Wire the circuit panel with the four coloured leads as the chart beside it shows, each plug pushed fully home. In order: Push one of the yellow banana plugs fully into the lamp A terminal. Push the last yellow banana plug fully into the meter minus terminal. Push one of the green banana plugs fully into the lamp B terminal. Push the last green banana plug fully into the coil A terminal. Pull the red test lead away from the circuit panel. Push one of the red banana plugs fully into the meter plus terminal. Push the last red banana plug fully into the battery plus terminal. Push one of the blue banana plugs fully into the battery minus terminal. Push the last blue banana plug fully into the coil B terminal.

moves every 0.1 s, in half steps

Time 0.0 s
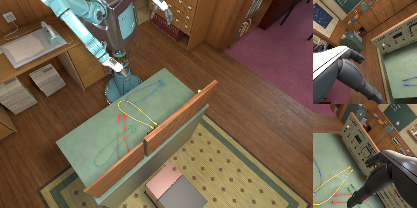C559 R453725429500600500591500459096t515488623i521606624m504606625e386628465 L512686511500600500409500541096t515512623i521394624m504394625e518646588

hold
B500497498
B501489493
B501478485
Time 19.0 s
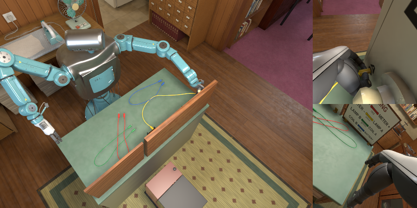C559 R356786359500600500570500428096t515488623i521606624m504606625e312689419 L596800442520569430442451435000t516464605i519444608m506455563e520746511

L498502502498500500500
L497502503
L498502502
Lt504485492i503516490m500500499
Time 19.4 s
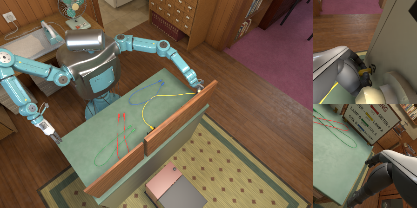C559 R356786359500600500569500428096t515488623i521606624m504606625e312689419 L595800442520568429442450436000t517465606i519444608m506455563e521746512

Lt504489495i502512493m500499498
Lt502493497i501508496m500500499
Lt500497499i500503499
Lt499500500i500499500m500501501
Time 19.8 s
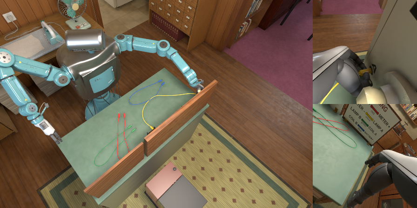C559 R356786359500600500570500428096t515488623i521606624m504606625e312689419 L595800442520568429442450436001t517465606i518443609m506455562e521746512

Lt499501500m500500501
Lt500502499i500499499
Lt500503499i500498499
Lt500506500i499493499m500501502
Lt500510502i499489500m500501506
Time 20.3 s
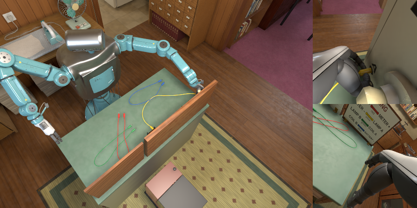C559 R356786359500600500570500428096t515488623i521606624m504606625e312689419 L595800442520568430442450436007t517469605i518440608m506455563e521746512

Lt500506501i499492500
Lt500501501m500500506
Lt500499500m500500503
Lm500500504
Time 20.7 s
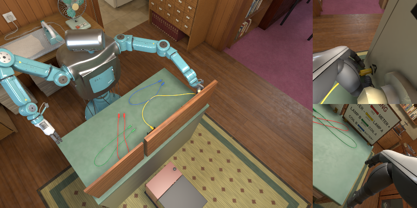C559 R356786359500600500570500428096t515488623i521606624m504606625e312689419 L595800443520568429442450436016t517474607i517432608m506456569e521746513

Li500501500m500500505
L500498502m500500505
L496490509m500500506
L484476529502500498500m500499507
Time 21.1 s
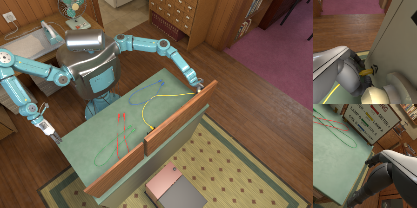C559 R356787359500600500570500428096t515488623i521606624m504606625e312689419 L594798444520568430442451435015t517475607i517432608m506457575e521745514

L469460549m500500503
L448456554503502495500m500500499e496466593
L427460544504504493500m500500497
L409472513506504491500
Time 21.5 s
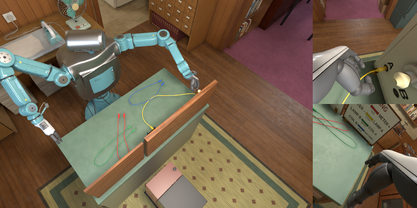C559 R356786359500600500570500428096t515488623i521606624m504606625e312689420 L582789454523569431439455435015t517474607i517433608m506456575e520739532

L402482481508504490500
L399492458508504490500
L399498446508504490500
L403500438508504490500
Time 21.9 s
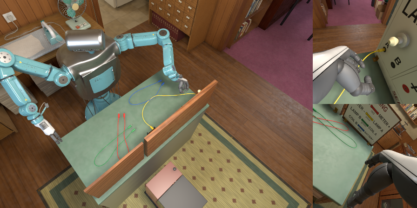C559 R356786359500600500570500428096t515488623i521606624m504606625e312689420 L563788447526571434434463434015t517474607i517433608m506456575e520737532

L405504435508504490500e504488433
L405506435506504489500e500486422
L407506435507504487500e496488413
L408508433507504487500e490492404
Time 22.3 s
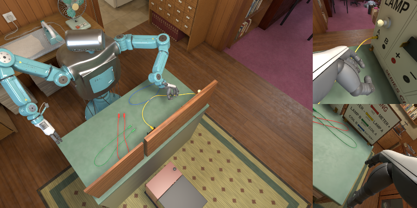C559 R356787359500600500570500428096t515488623i521606624m504606625e312689419 L541789432532571438429474435015t517474607i517433608m506456575e520735515

L408512433506506489500
L409514436506506489500
L409520436506504489500
L412526434507504487500
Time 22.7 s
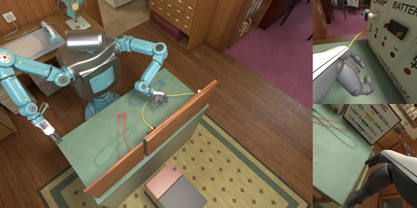C559 R356786359500600500570500428096t515488623i521606624m504606625e312689420 L521793418536572440425484436015t517474607i517433608m506456575e515736494

L413534437507504487500
L418546442507506487500
L426558445507506487500
L441568451504504489500
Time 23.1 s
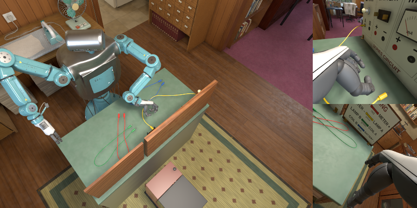C559 R356786359500600500570500428096t515488623i521606624m504606625e312689420 L505803405541571442422495438015t517474607i517433608m506456575e504743473

L456570456504504491500
L475566466502504492500
L489556477501504494500
L499538487
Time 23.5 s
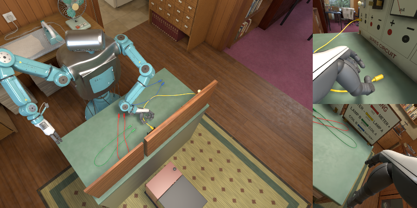C559 R356786359500600500570500428096t515488623i521606624m504606625e312689420 L500816399543570443420500440015t517474607i517433608m506456575e494753464

L501520494
L500508498500500500500
hold
hold
hold
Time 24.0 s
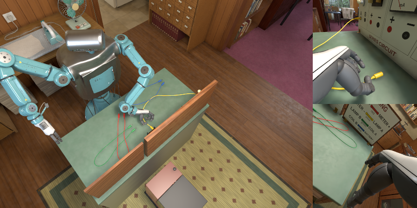C559 R356786359500600500570500428096t515488623i521606624m504606625e312689420 L500818398543570443420500440015t517474607i517433608m506456575e493755463

L508502491
L516506483
L522516472
L526524465e485534495
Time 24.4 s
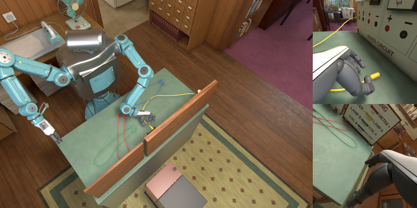C559 R356786359500600500570500428096t515488623i521606624m504606625e312689420 L503819395543570443420500440015t517474607i517433608m506456575e492756462

L520528474e487546501
L511528486e491542504
L503520495e495530505
L500514498e499520506
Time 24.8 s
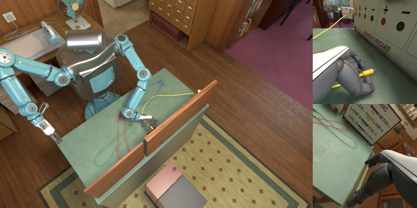C559 R356786359500600500570500428096t515488623i521606624m504606625e312689419 L506825391543570443420500440015t517474607i517433608m506456575e489764463

Le501510504
hold
hold
Lt500495500i500505500
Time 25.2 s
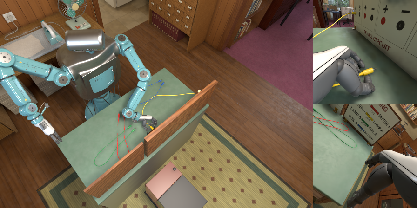C559 R356786359500600500570500428096t515488623i521606624m504606625e312689420 L506825391543570442420500440015t517474606i518433608m506456575e490765463

hold
Li500505500
Lt500497500i501505500
Li501505500
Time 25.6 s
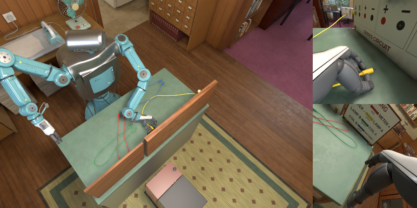C559 R356786359500600500570500428096t515488623i521606624m504606625e312689420 L506825391543570443420500440006t518469607i518439608m506456574e490765463

Lt500498500i501505500
Lt499497500i500505500
Lt499496500i500505500
Lt500499499i500502499
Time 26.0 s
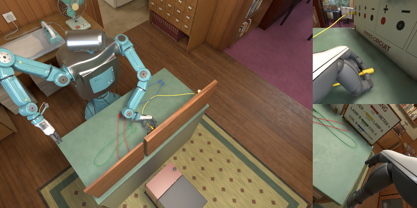C559 R356786359500600500570500428096t515488623i521606624m504606625e312689420 L506825391543569443420500440003t518467607i518443609m506456574e490765463

Lt500494497i501506497m500500497
Lt501490495i502510494
Lt501489495i502511494m500500497
L498500502t501489495m500500497
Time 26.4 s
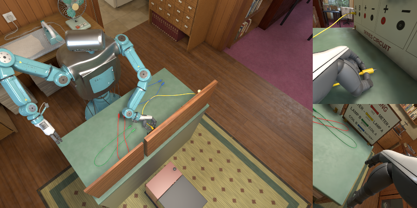C559 R356786359500600500570500428096t515488623i521606624m504606625e312689420 L506825391543570443420500440001t518466606i519444608m507456572e490765463

L498496502m500500497
L499478506m500500497
L500452510499498504500t501492497i502508496m500500497
L506428511496496509500t500495498i501506497m500500497
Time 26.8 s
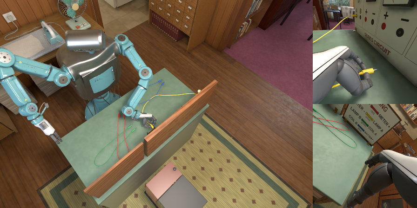C559 R356786359500600500570500428096t515488623i521606624m504606625e312689420 L506818392542570443421498439001t518466606i519444608m507456568e492762464

L520410510495494515500m500500497
L535410501493492521500m500500497
L547424490491490525500m500500497
L552448478491490523500m500500497
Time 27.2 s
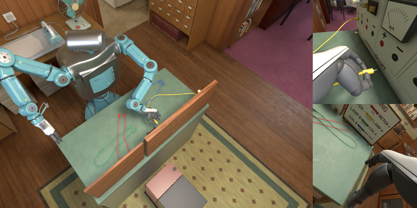C559 R356786359500600500570500428096t515488623i521606624m504606625e312689420 L514801392535573441426482435001t517466606i518444608m507456564e500752469

L549472470492494519500t501494497m500499498
L537490471494496511500t501493497i502508496
L521498480497498505500t501492496i502509495
L508502490t501491496i502510495
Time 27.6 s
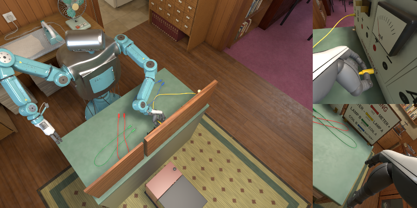C559 R356786359500600500570500428096t515488623i521606624m504606625e312689420 L520799386531573439430475434002t517466606i519444608m507455563e499750468

Lt501494497i501507496
Lt501495498i500506497
hold
hold
